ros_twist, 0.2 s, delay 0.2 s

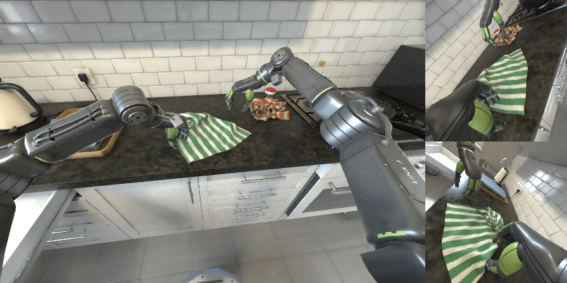R 653 -157 1042, 6 12 -99, 30 94 14, 36, tips 15 21 125, 21 73 126, 4 72 125, -12 73 122, -28 75 110. L 508 73 1004, 3 -1 -100, -86 50 -4, 36, tips 15 -22 124, 21 -72 126, 4 -73 125, -13 -73 122, -28 -75 110. Base. Head -5 42. Camera 107 -8 1358, 74 -6 -67, -9 -100 0

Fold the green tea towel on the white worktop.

right_twist: {linear: {x: -0.015, y: -0.055, z: -0.111}, angular: {x: -0.17, y: 0.06, z: 0.16}}
right_gripper: {position: 0.037}
right_thumb: {thumb_x: 0.000, thumb_y: 0.000, thumb_z: 0.000}
right_index: {index_x: 0.000, index_y: 0.000, index_z: 0.000}
right_middle: {middle_x: 0.000, middle_y: 0.000, middle_z: 0.000}
right_ring: {ring_x: 0.000, ring_y: 0.000, ring_z: 0.000}
right_little: {little_x: 0.000, little_y: 0.000, little_z: 0.000}
left_twist: {linear: {x: 0.012, y: -0.063, z: -0.063}, angular: {x: 0.06, y: 0.05, z: 0.00}}
left_gripper: {position: 0.035}
left_thumb: {thumb_x: 0.000, thumb_y: 0.000, thumb_z: 0.000}
left_index: {index_x: 0.000, index_y: 0.000, index_z: 0.000}
left_middle: {middle_x: 0.000, middle_y: 0.000, middle_z: 0.000}
left_ring: {ring_x: 0.000, ring_y: 0.000, ring_z: 0.000}
left_little: {little_x: 0.000, little_y: 0.000, little_z: 0.000}
cmd_vel: {linear: {x: 0.000, y: 0.000}, angular: {z: 0.00}}
head: {pan: 0.00, tilt: 0.00}
